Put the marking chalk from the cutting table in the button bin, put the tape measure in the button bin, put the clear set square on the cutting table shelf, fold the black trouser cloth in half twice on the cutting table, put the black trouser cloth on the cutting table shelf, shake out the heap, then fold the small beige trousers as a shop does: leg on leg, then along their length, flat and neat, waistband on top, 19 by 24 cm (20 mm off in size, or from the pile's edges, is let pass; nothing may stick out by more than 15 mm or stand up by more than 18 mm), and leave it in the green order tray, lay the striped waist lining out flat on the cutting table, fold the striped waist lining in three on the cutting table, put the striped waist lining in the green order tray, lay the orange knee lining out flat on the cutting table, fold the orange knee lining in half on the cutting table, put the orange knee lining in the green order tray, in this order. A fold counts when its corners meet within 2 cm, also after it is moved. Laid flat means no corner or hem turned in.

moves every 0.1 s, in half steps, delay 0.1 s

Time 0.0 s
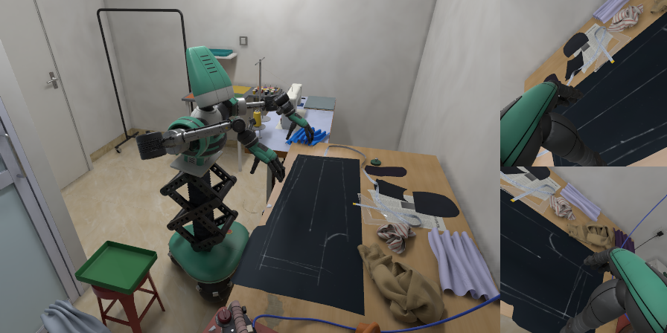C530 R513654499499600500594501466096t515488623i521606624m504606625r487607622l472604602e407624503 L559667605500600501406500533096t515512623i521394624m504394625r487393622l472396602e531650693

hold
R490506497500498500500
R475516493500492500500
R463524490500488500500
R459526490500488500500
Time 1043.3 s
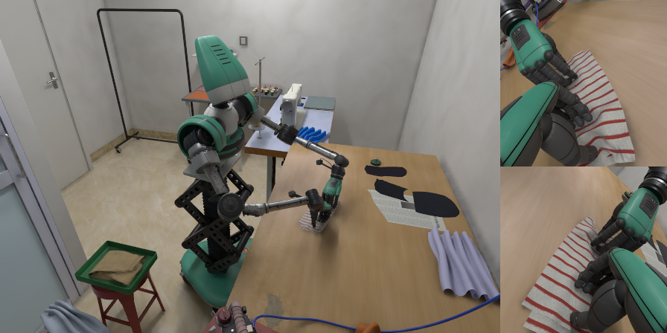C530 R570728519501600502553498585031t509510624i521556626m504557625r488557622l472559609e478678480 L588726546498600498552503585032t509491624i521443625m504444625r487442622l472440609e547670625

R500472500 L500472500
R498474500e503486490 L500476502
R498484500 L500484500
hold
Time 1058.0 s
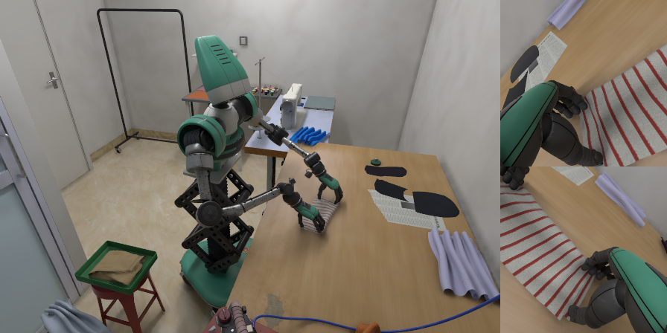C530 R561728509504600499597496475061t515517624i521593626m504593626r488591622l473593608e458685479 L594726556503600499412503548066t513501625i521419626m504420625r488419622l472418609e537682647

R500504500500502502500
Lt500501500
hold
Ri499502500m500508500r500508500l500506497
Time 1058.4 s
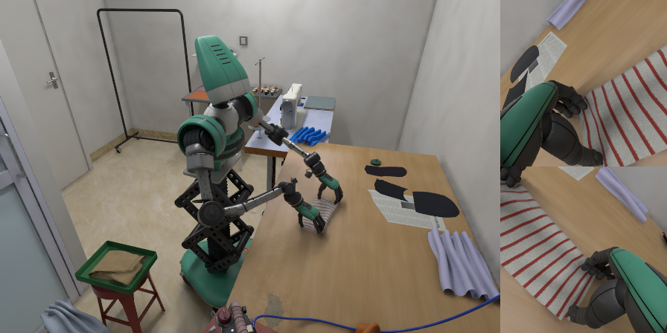C530 R561728509501600500596499473061t515517624i521593626m504593625r488591622l473593608e459685479 L594726556503600499412503548066t513501625i521419626m504420625r488419622l472418609e537682647

Ri499499501m500510500
Rr500508500
Ri500500501r500505500
Ri500502500l499504498
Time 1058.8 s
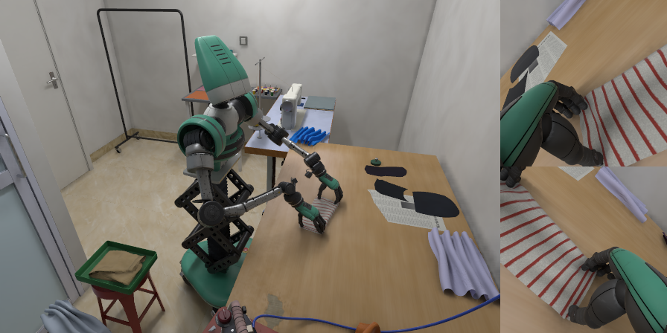C530 R561728509501600500596499473066t515517624i521593627m504602626r488600622l473595607e459685479 L594726556503600499412503548066t513501625i521419626m504420625r488419622l472418609e537682647

Ri500504500m500502500
Ri500504499
Ri500504499
Ri500505499
Ri500502500
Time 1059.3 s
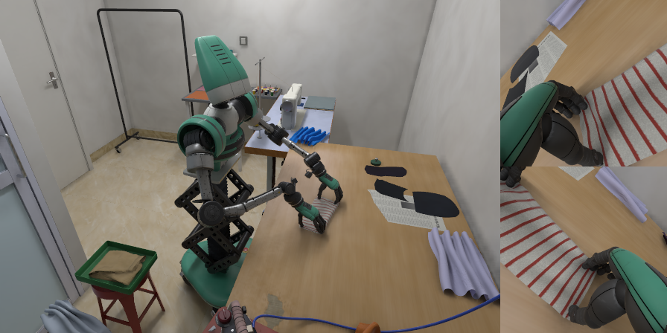C530 R561728509501600500596499473069t515517624i521597626m504603626r487602622l473595607e459685479 L594726556503600499412503548066t513501625i521419626m504420625r488419622l472418609e537682647

Ri500502500
Ri500503499
hold
hold
L500486500
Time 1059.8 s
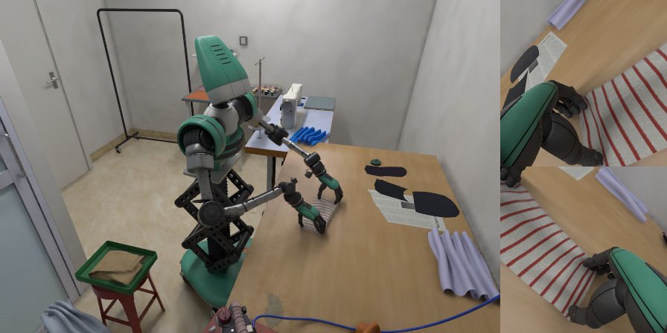C530 R561728509501600500596499473071t515517624i521601626m504604626r487602622l473595607e459685479 L594726556503600499412503548066t513501625i521419626m504420625r488419622l472418609e537682647

L500472500
L502464500
L500466500500500498500
L500478500
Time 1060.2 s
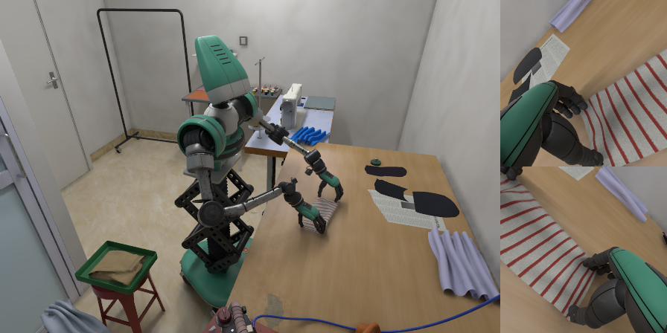C530 R561728509501600500596499473071t515517624i521602626m504604626r487602622l473596607e459685479 L594722556503600499412503548067t513502625i521419626m504420625r488419622l472418609e538681647

hold
hold
hold
L504496502498506498500t502496500i500505500m500505500r500505500l501507500
L506494503496514496500t502491500
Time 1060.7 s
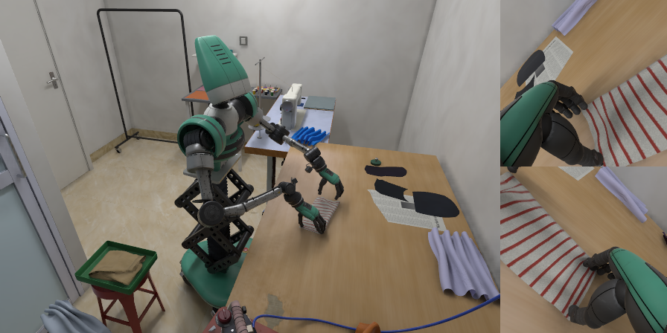C530 R561728509501600500596499473071t515517624i521602626m504604626r487602622l473596607e459685479 L594719556504600499412504548067t513502625i521419626m504420625r488419622l472418609e538680648

L509494505493524495500t502490500i501505500m500505500r500505500l500507500
R500502500 L509492507493532493500t501490500i501505500m500505500r500505500e504482534
L511492509491534493500t500489500i500505500e504478536
L513490509491534493500t500489500
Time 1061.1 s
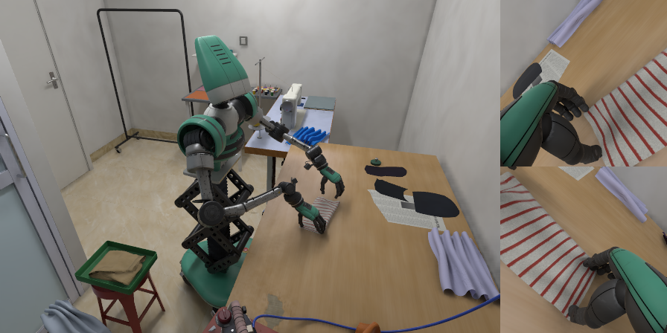C530 R561728509501600500596499473071t515517624i521602626m504604626r487602622l473596607e459685479 L596718557507600494422509561051t515492625i521425626m504426625r488425622l472425609e538678653

L513490509491534493500t500497500
L513490509491534493500t500493499i500504499m500502499
L513492509491534493500t500497500i500499500m501500500
L513492509491534493500t500495499i500501500m500501500
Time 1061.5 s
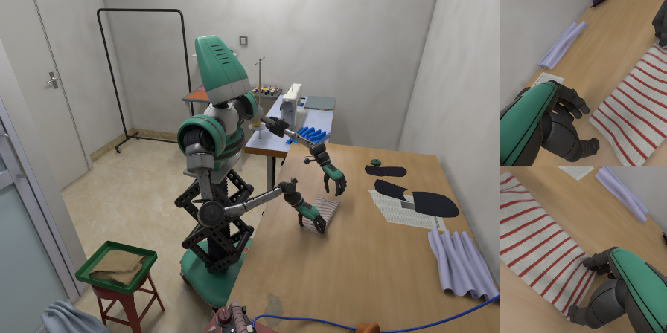C530 R561728509501600500596499473071t515516624i521602625m504604626r487602622l473596606e459685479 L599716559509599486440517578039t515483625i521430625m504429625r488428622l472426609e539674659

L513494511491532493500t501488498i500504499m500502500
L513496509489532495500t500498500i500499500m500499500
L515498508488532497500m500499500
L515500508488534499500
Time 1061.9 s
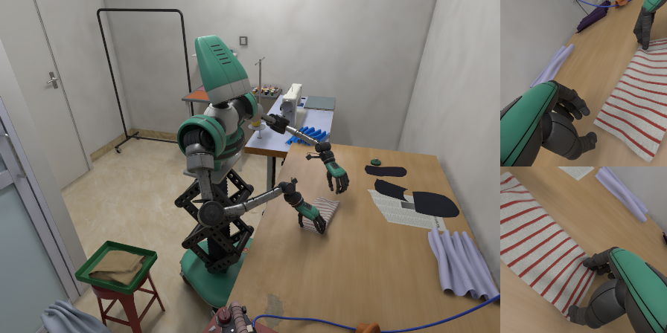C530 R561728509501600500596499473071t515516624i521602625m504604626r487602622l473596606e459685479 L601714560509597477462525589027t516473623i521432625m504430625r488428622l472426609e540670661

L513502509488534499500
L515500508486534499500
L515502508486534499500
L513500507488534499500
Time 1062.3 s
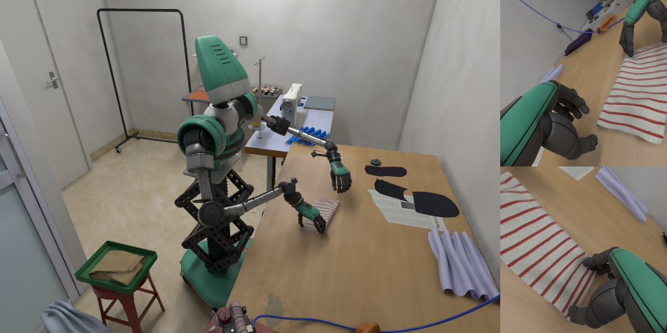C530 R561728509501600500596499473071t515516624i521602625m504604626r487602622l473596606e459685479 L604714561504594467482533593033t515477624i521429625m504429625r488428622l472426609e541672657

L513500507488534497500
L515500506488534497500
L515502506488534499500
L515502506488532499500
